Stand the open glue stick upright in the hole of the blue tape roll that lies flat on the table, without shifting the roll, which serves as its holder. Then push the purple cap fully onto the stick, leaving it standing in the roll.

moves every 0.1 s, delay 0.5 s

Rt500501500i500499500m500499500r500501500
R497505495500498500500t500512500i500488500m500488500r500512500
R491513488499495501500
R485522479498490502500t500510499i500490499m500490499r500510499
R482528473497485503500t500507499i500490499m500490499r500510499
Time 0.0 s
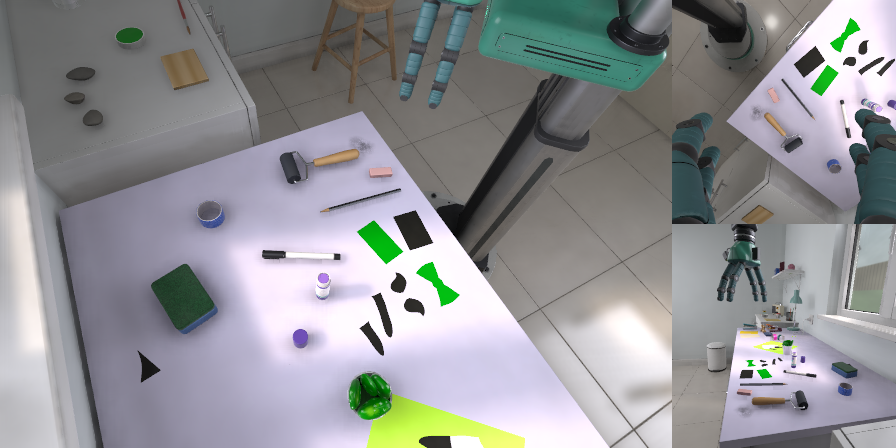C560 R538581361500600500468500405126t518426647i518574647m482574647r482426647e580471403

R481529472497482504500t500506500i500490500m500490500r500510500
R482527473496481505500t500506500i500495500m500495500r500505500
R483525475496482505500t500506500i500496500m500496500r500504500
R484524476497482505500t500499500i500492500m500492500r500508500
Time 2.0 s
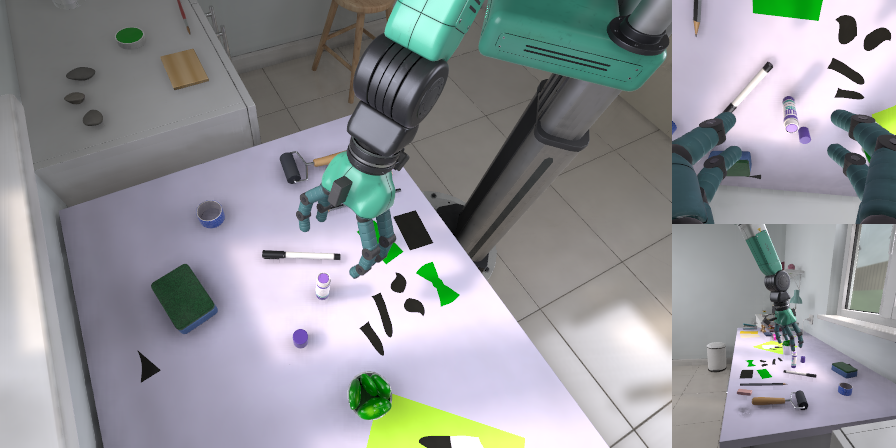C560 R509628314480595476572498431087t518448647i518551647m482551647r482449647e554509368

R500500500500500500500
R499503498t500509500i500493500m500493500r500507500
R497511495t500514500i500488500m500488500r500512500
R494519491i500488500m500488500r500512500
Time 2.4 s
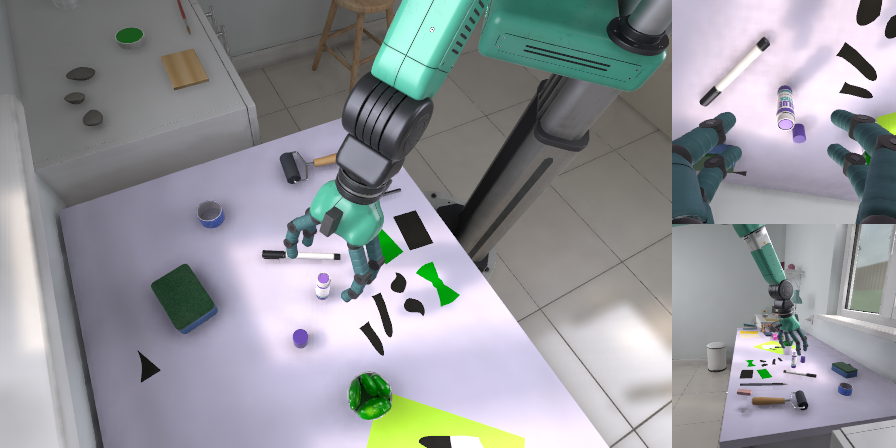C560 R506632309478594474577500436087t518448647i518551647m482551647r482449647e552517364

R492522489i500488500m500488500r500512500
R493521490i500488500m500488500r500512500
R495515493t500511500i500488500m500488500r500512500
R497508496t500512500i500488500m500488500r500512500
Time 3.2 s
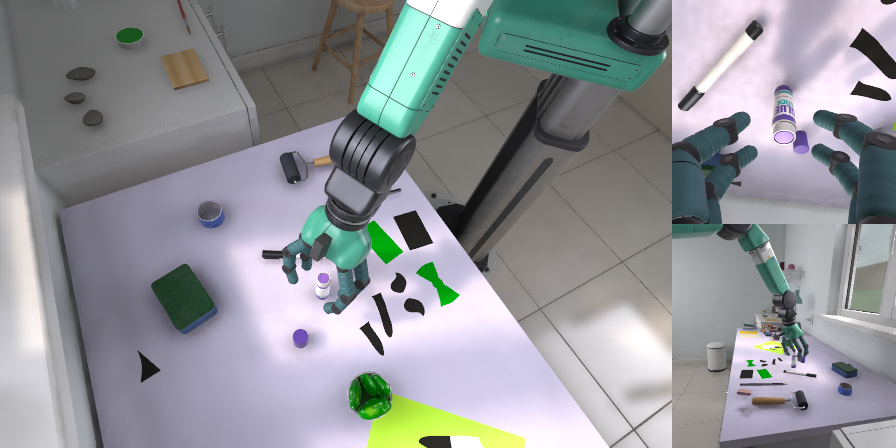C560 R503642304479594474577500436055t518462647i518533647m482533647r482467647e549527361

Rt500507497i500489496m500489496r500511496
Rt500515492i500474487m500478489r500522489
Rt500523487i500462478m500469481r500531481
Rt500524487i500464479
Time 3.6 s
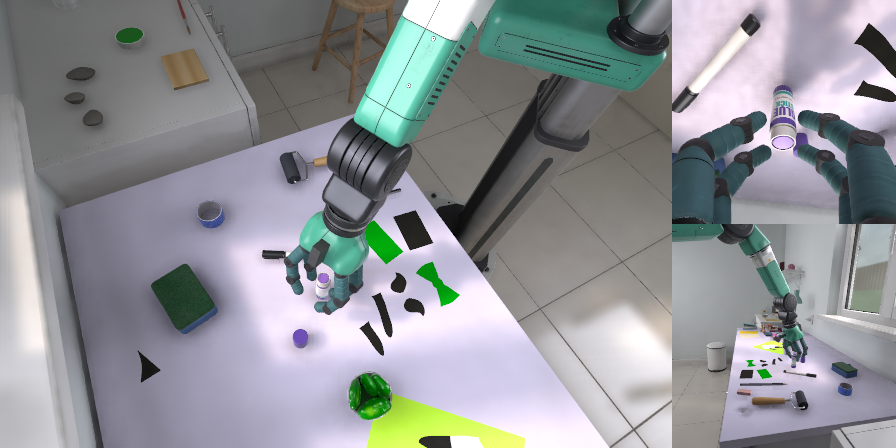C560 R502643303478594474577500436024t518479647i518519647m482519647r482481647e549530360

Rt500525487i500464479m500476485
Rr500524485
R500497500
R499487501
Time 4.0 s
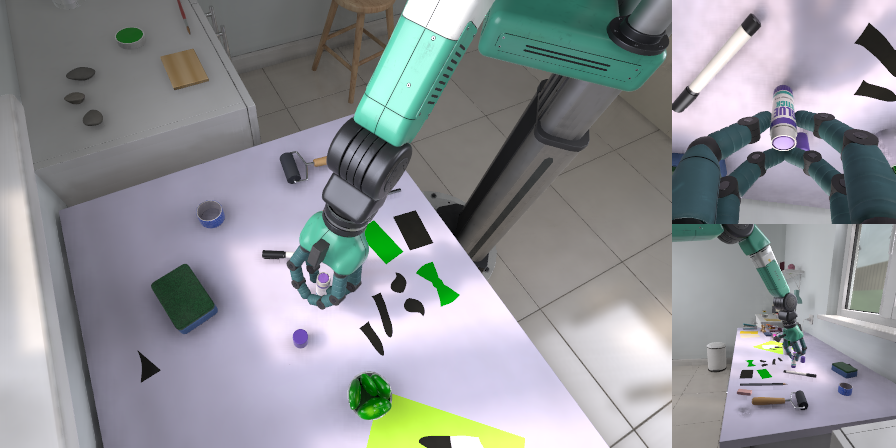C560 R502643303478594474577500436016t518484646i518516646m482506643r482494643e549529360

R495477504500501500500
R482475513500504500500
R469479523500507500500
R460488529500508500500
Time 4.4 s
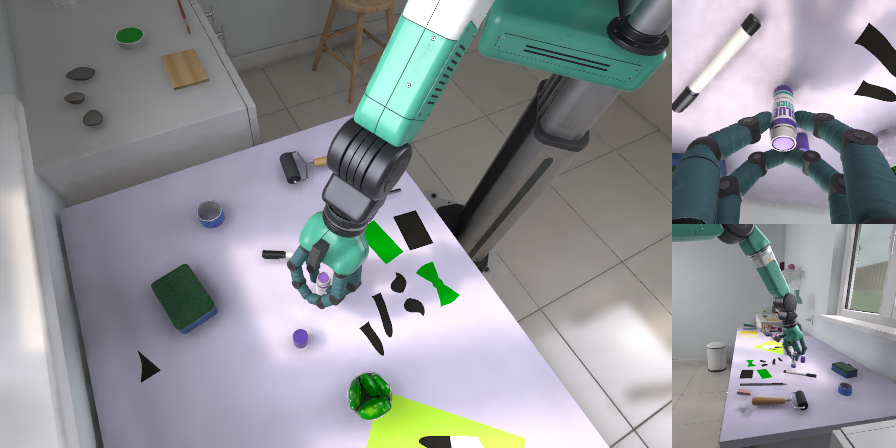C560 R502643303478594474577500436015t518484646i518515646m482505642r482495642e549529360

R457495532500509500500
R456500533500509500500
R456501532500509500500
R456500533500510500500
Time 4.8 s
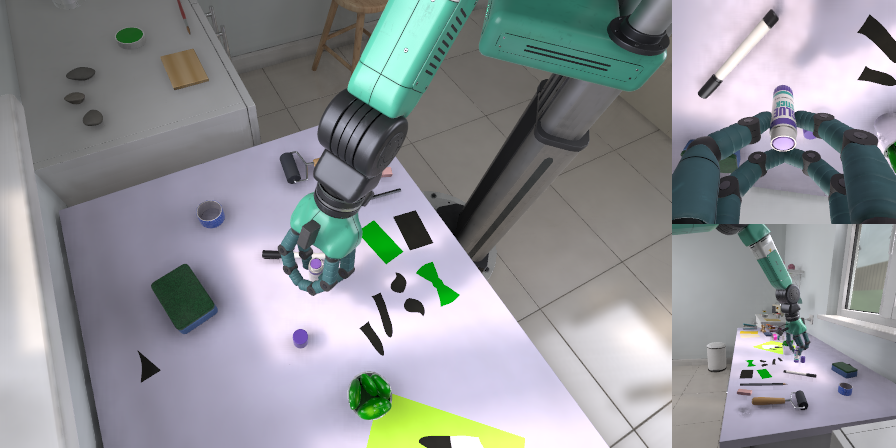C560 R497635307477594474575500433015t518484646i518515646m482505642r482495642e548524363

R457500533500510500500
R457502533501509500500
R459503530501508501500
R467505524500506501500
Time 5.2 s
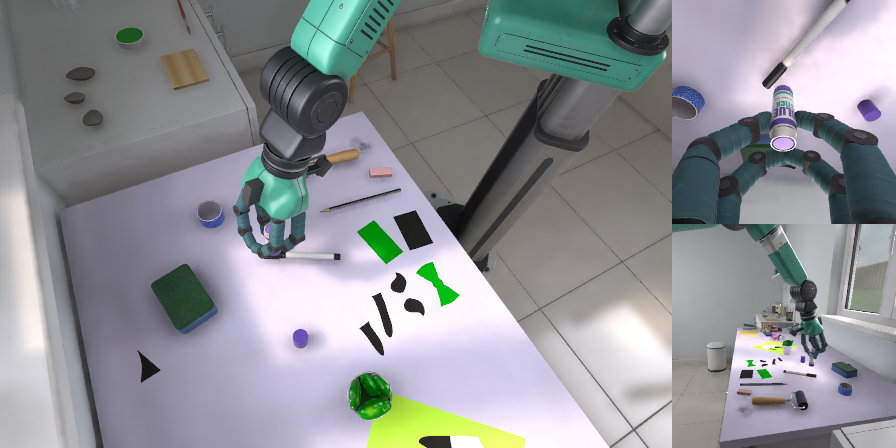C560 R479632321474594477565500424015t518484646i518515646m482505642r482495642e540524371

R478504517500504500500
R489503509500503500500
hold
R499500500500500501500
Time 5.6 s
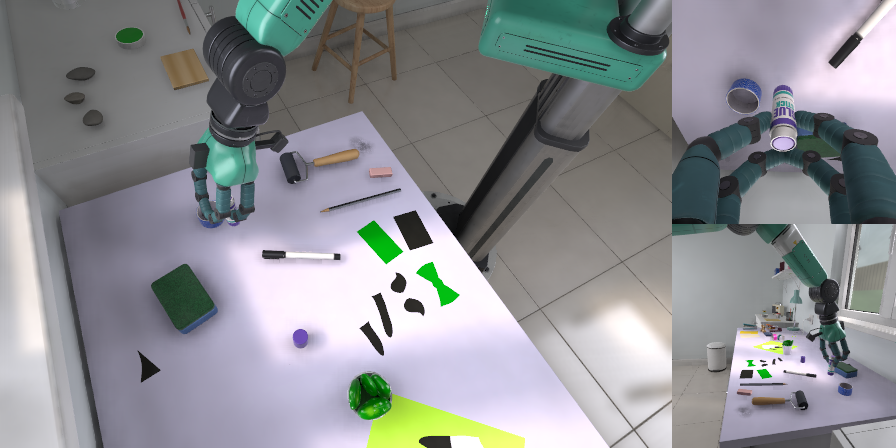C560 R460633335472594482555500416015t518484646i518515646m482505642r482495642e531530380

R500499500
hold
hold
R497501500
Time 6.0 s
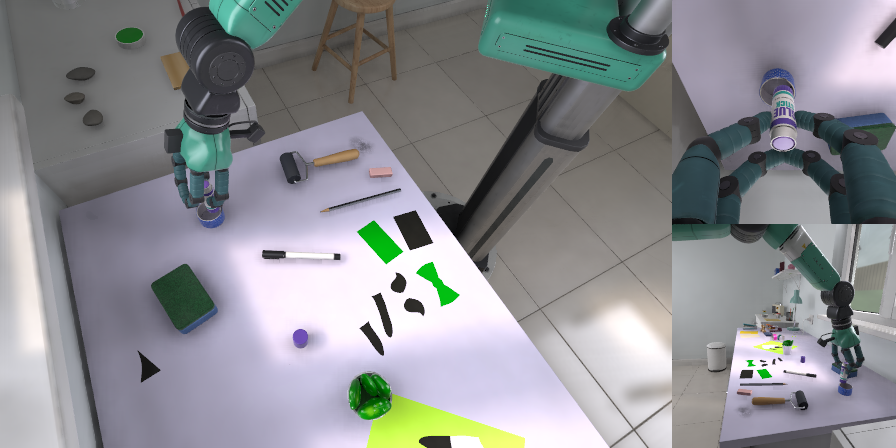C560 R452635341471594483550500413015t518484646i518515646m482505642r482495642e526536384

R493502501
R493505502
R496508501
R498512500
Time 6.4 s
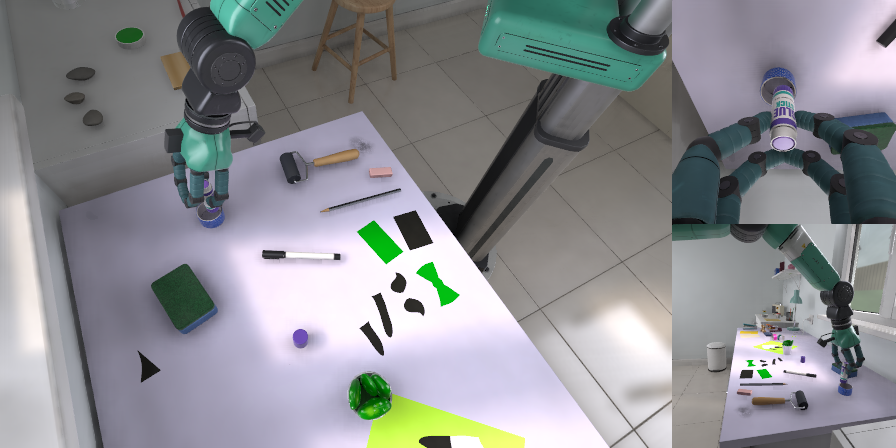C560 R452634341470594483550500413015t518484646i518515646m482505642r482495642e526535384

R499515500
R500515500
R501513500
R500509500
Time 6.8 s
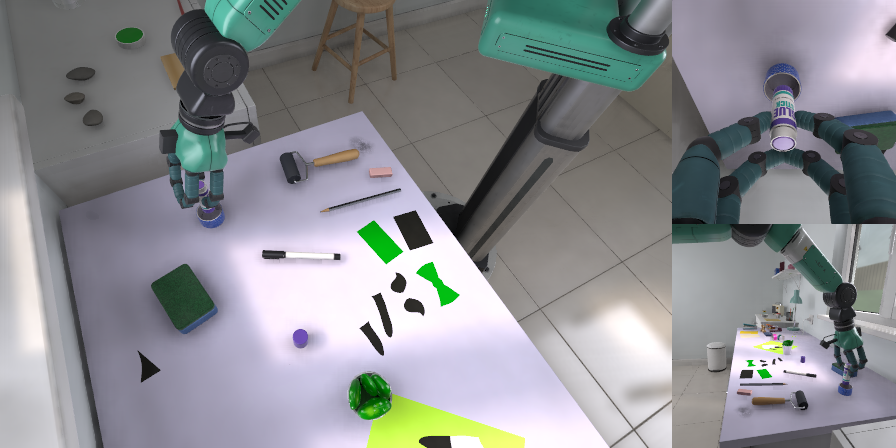C560 R450636341470594483550500413015t518484646i518515646m482505642r482495642e525538384

R500506500
hold
hold
hold
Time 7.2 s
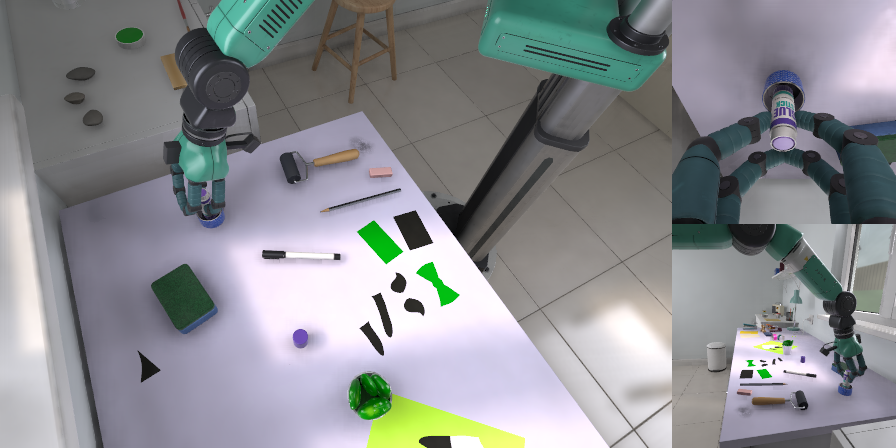C560 R450642341470594483550500413015t518484646i518515646m482505642r482495642e524543384

R500502500t500519491i500471485m500481489r500519489
Rt500507497i500489496m500493497r500507497
Rt500499500i500501500m500501500r500499500
Rt500497500i500503500m500503500r500497500
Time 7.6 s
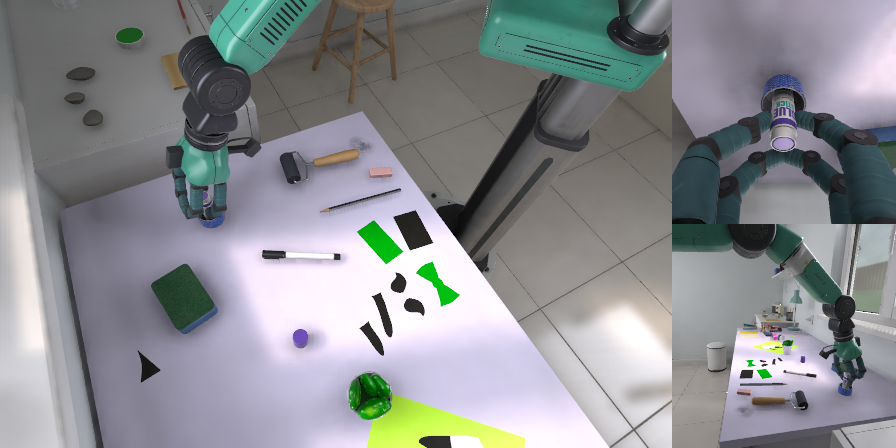C560 R450644341470594483550500413015t518484646i518515646m482505642r482495642e524545384

R500501500t500496500i500505500m500504500r500496500
R500498500t500483500i500517500m500520503r500480503
R503489502t500472500i500527500m500534504r500466504
R508481502t500472500i500529500m500538503r500462503
R518473496500498500500m500527501r500473501
R527470486500496500500
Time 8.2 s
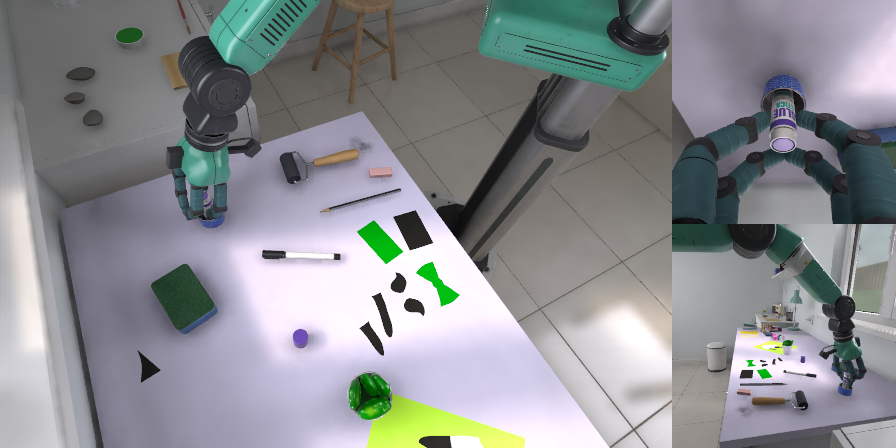C560 R450644341470594483550500413021t518481646i518518646m482508643r482492643e524545384

R532478472500493500500m500506500r500494500
R534491461500491499500
R534501456500491499500
R534505456500491500500
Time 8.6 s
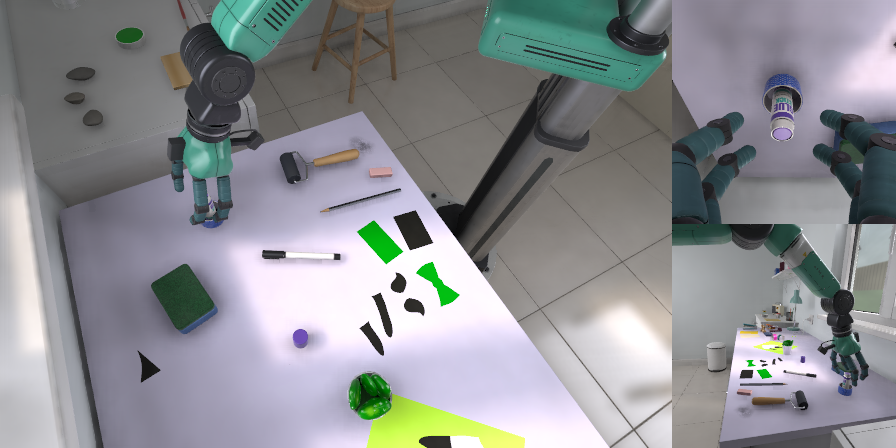C560 R453637341470594483551500414082t518450647i518548647m482545647r482455647e526536384

R534507456500491500500
R533509456500491499500
R532511456500491499500
R532513457500491500500
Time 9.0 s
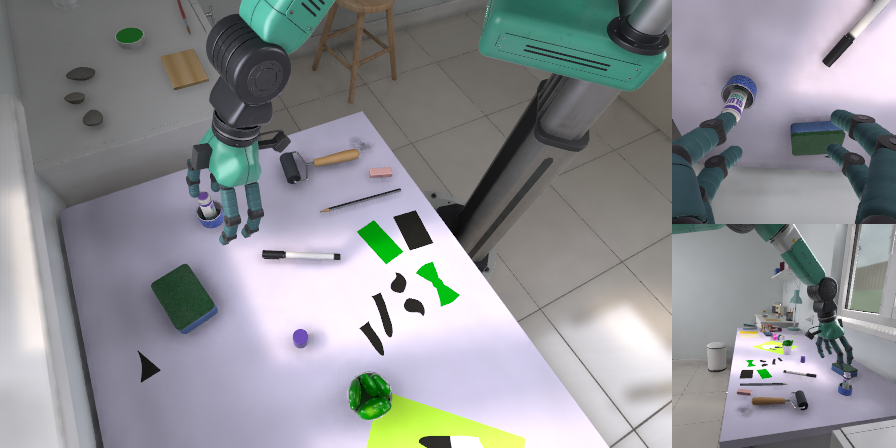C560 R466631329472594480559500419087t518448647i518551646m482551647r482449647e532528379

R532514458500491500500
R531514459500492500500
R525511467499494500500
R519508476499495500500
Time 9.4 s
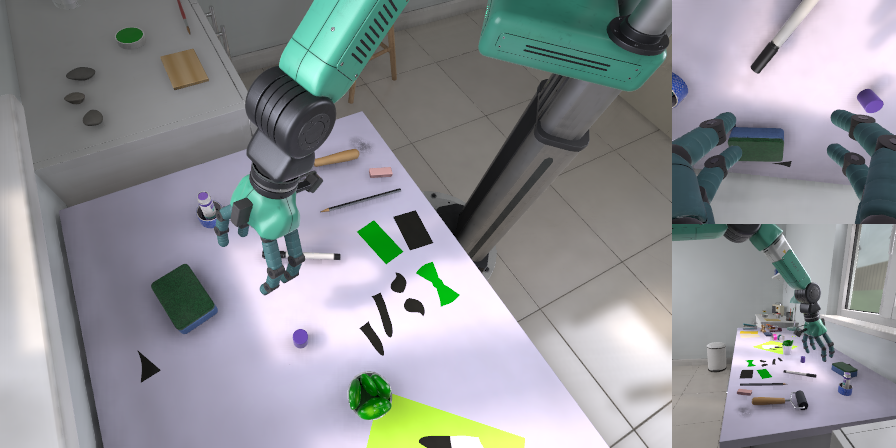C560 R480634310476594477569500428087t518448647i518551646m482551647r482449647e539531369

R510504487
hold
hold
hold
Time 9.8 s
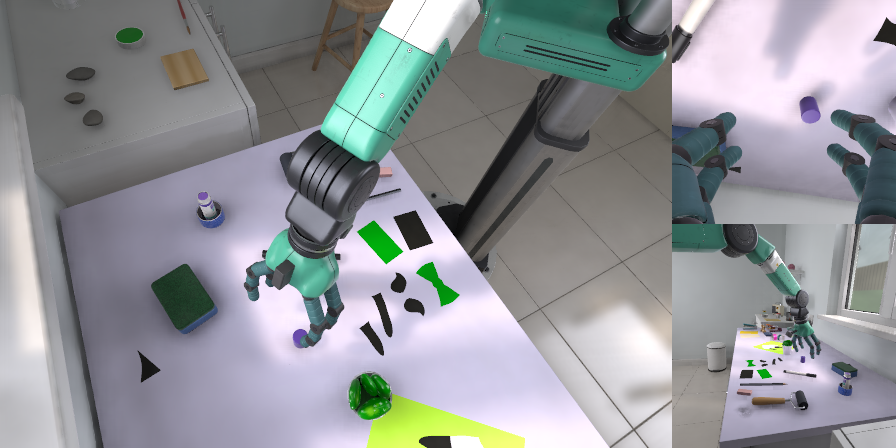C560 R493640293478594474577500436087t518448647i518551646m482551647r482449647e546539359

hold
R497508497t500509500i500494500m500495500r500505500
R494515493t500515500i500488500m500489500r500511500
R493520492t500513500i500488500m500489500r500511500
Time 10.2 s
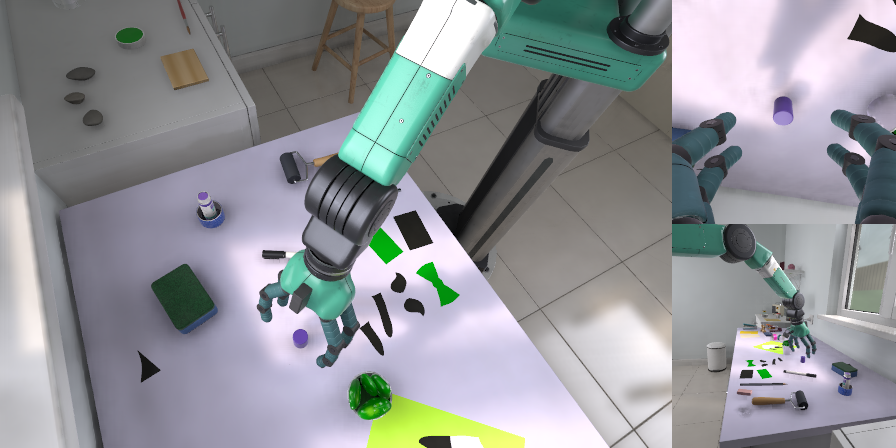C560 R497642288479594473579500439087t518448647i518551646m482551647r482449647e549543356

R494517492t500506500i500488500m500489500r500511500
R496512495t500507500i500488500m500488500r500512500
R497507496t500511500i500488500m500488500r500512500
R498504498t500512500i500488500m500488500r500512500
Rt500512500i500488500m500487500r500513500
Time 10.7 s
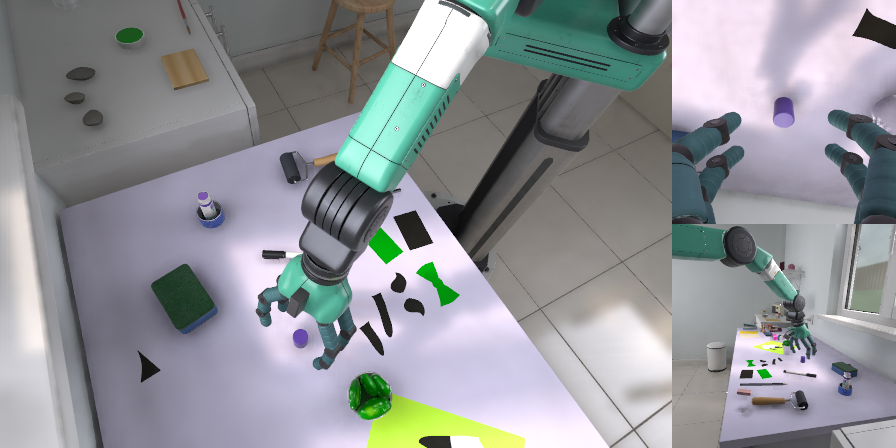C560 R496645287479594473579500439074t518456647i518546646m482547647r482453647e549547355

R500500500t500512500i500488500m500487500r500513500
Rt500512500i500488500m500487500r500513500
Rt500503499i500496499m500495498r500505498
Rt500510495i500484493m500485493r500515493
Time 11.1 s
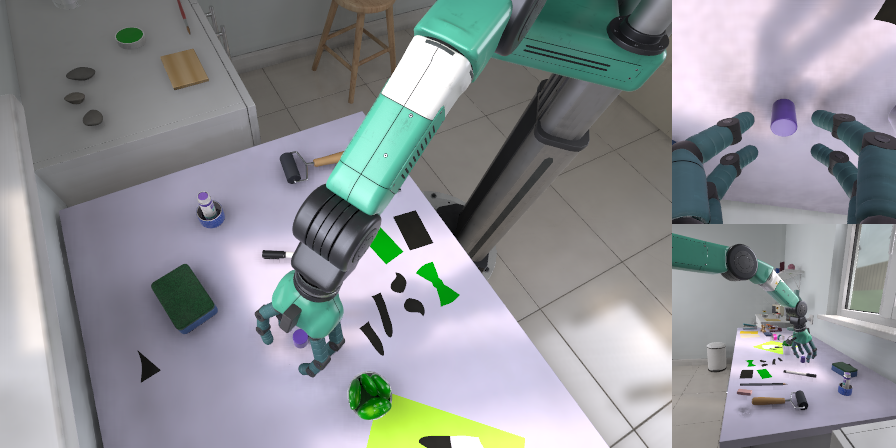C560 R494650284479594473579500439048t518468647i518532647m482533647r482467647e548557355

Rt500520490i500470485m500474486r500526486
Rt500526486i500464479m500469481r500531481
Rt500525487i500465480m500477486r500523486
Rt500521491i500471486m500483492r500517492
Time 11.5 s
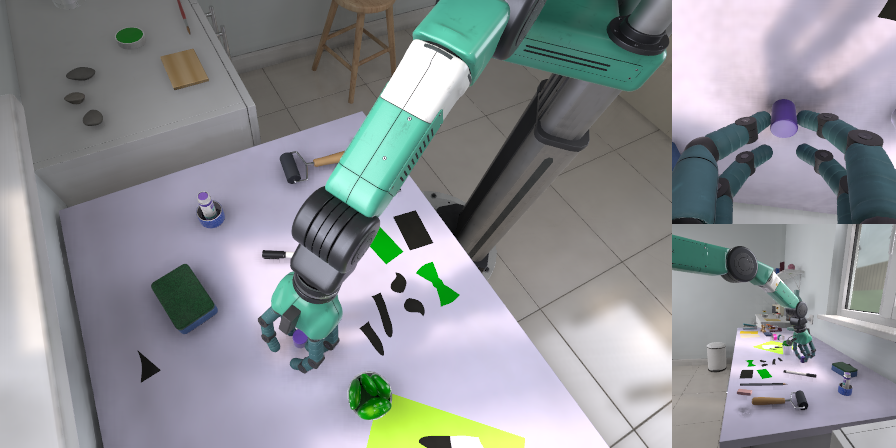C560 R494650284479594473579500439021t518482647i518519647m482518647r482482647e548558355

R500498500t500513495i500480492m500492497r500508497
R500487501t500511496i500483493m500495498r500505498
R498475503499500501500t500512496i500483494m500494498
R491464512498502502500
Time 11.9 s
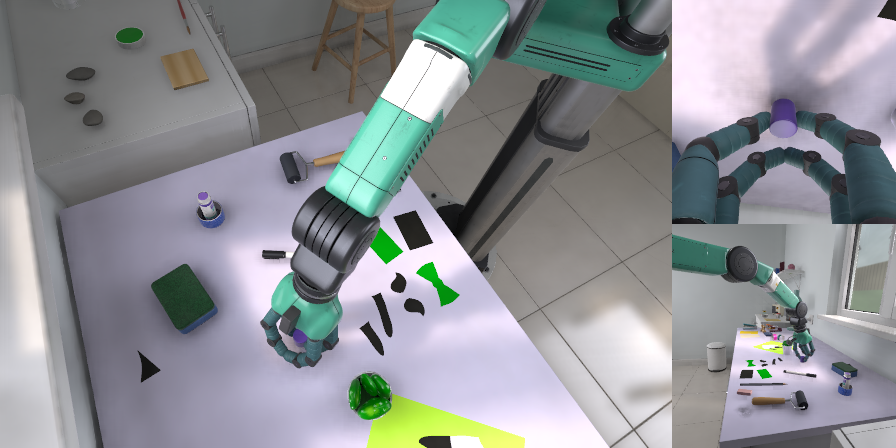C560 R494650284479594473579500439017t518484646i518517646m482505641r482495641e548558355

R484462524497504503500
R476470535495507504500
R472482543494508505500
R470491546494508505500
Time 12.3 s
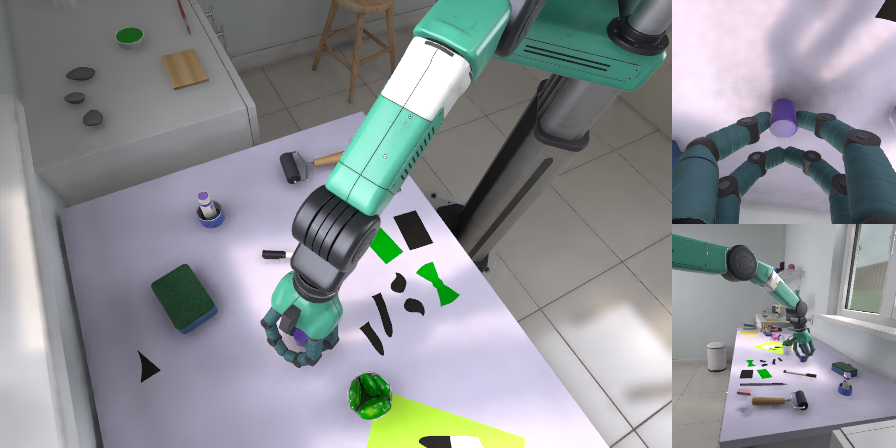C560 R494649284479594473579500439018t518483646i518517646m482506642r482494642e548556355

R469493547494509506500
R468494547495509507500
R468494547495509507500
R469494546495509506500
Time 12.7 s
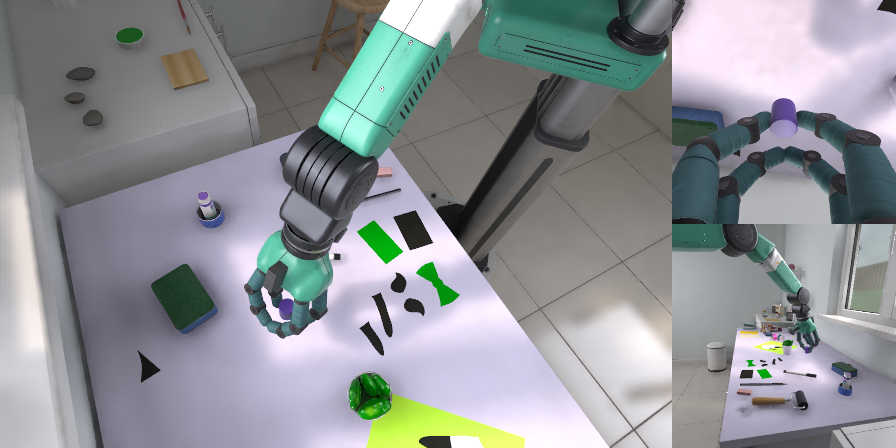C560 R487634293473591469576500434018t518483646i518517646m482506643r482494642e546536360

R469494547495509506500
R469496547496509506500
R470500544497509505500
R475503535498507503500
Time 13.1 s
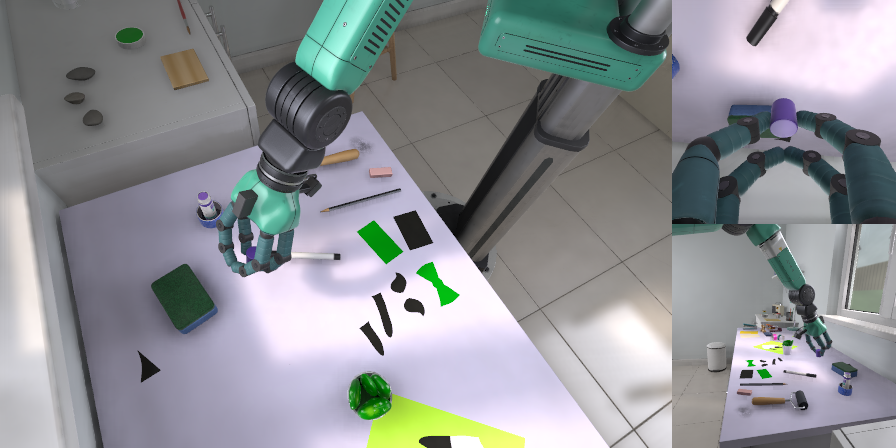C560 R474631313461586466567500425018t518483646i518517646m482506643r482494642e539526371

R483505524499505502500
R491504512
R497502505
hold
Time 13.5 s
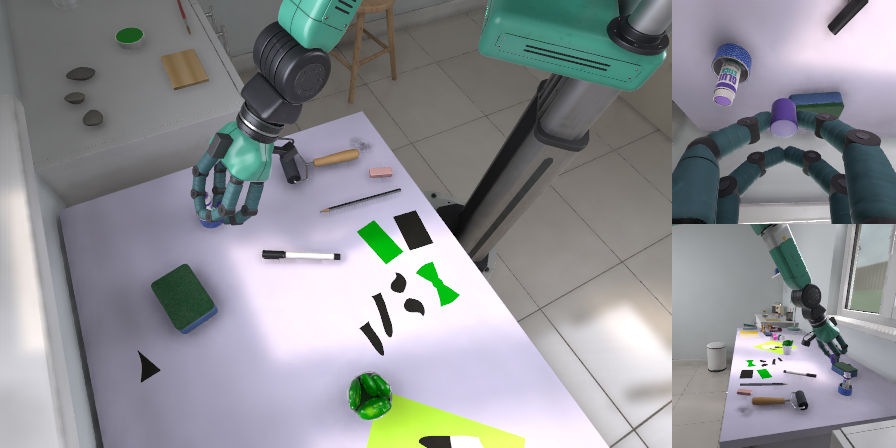C560 R461628332450579465556500417018t518483646i518517646m482506643r482494642e533522382

hold
hold
R500502499
R499503498
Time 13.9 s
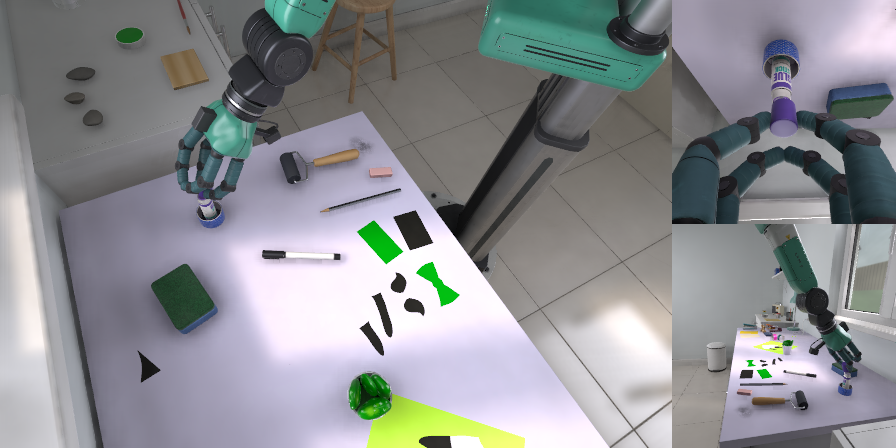C560 R452630343444577468550500413018t518483646i518517646m482506643r482494642e529523387

R499504499
R499504499
R499503500
R498502499
R497502499501500498500
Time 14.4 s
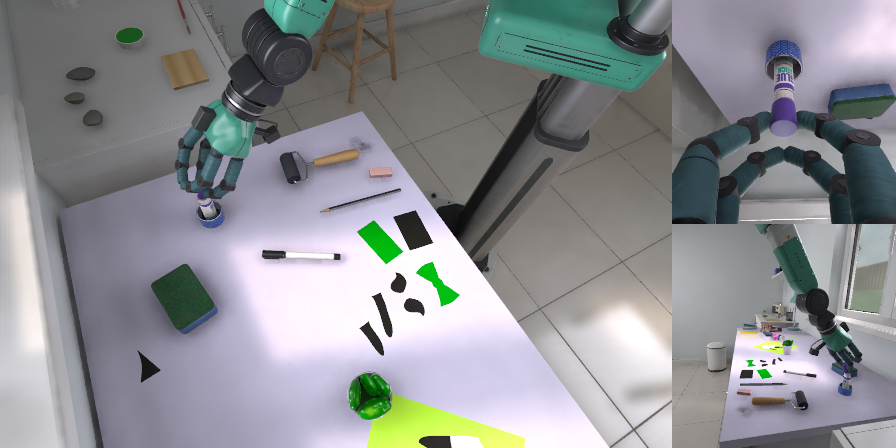C560 R452630343444577468550500413018t518483646i518517646m482506643r482494642e529523387

R497502498502500496500
R496502497504500493500
R495502497506500490500
R495503497507500488500
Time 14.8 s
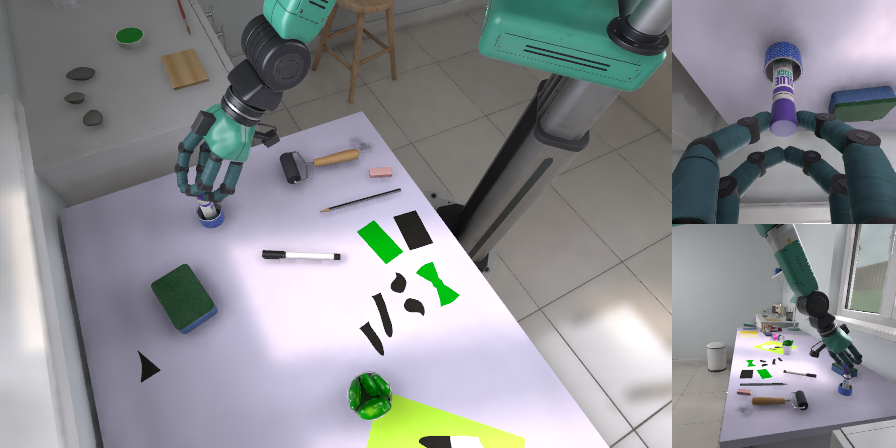C560 R452631343444577468550500413018t518483646i518517646m482506643r482494642e529525387

R496503498507500487500
R497504498507500487500
R497503498507500488500
hold
